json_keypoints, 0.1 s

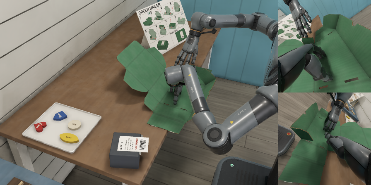R 494 -199 871, -5 -19 -98, 27 94 -20, 27, tips 58 103 74, 33 140 100, 6 152 101, -22 144 97. L 495 52 799, 1 0 -100, -16 99 0, 66, tips 17 -6 124, 27 -88 125, 6 -90 124, -17 -91 121. Base. Camera 220 1181 1682, 31 -74 -60, -92 -39 1
{"right": {"points": [500.7, -176.4, 989.0, 488.0, -221.2, 876.0, 500.5, -177.3, 866.8], "thumb": [57.9, 103.0, 73.6], "index": [32.9, 139.7, 100.5], "middle": [5.6, 152.4, 101.0], "ring": [-21.9, 144.2, 96.7]}, "left": {"points": [494.4, 51.5, 918.6, 488.3, 94.7, 798.8, 501.8, 9.5, 798.5], "thumb": [16.6, -6.2, 124.1], "index": [27.3, -87.7, 124.6], "middle": [5.6, -90.3, 123.9], "ring": [-16.5, -91.1, 121.1]}, "base": [0.0, 0.0, 0.000]}

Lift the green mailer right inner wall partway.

{"right": {"points": [500.4, -220.5, 988.8, 492.8, -250.3, 870.4, 503.1, -204.8, 867.6], "thumb": [58.5, 102.9, 73.6], "index": [32.9, 142.4, 96.7], "middle": [5.6, 152.5, 100.9], "ring": [-21.8, 144.4, 96.6]}, "left": {"points": [494.3, 52.4, 907.7, 487.0, 99.1, 788.5, 501.1, 9.6, 787.0], "thumb": [16.6, -3.2, 124.0], "index": [27.3, -89.5, 124.7], "middle": [5.6, -90.5, 124.1], "ring": [-16.6, -90.9, 121.1]}, "base": [0.0, -0.1, 0.000]}
